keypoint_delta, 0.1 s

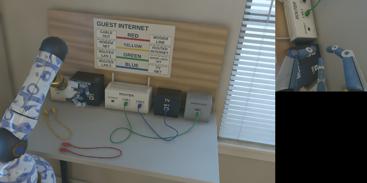R -237 747 1306, 55 71 44, -67 69 -28, 34, tips 0 -25 146, 22 13 146, -21 13 147. Base. Camera 848, 2 47 88, 100 -4 0

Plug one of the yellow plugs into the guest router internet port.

R470487509448548498441520491i500500500m500500500 B500500500
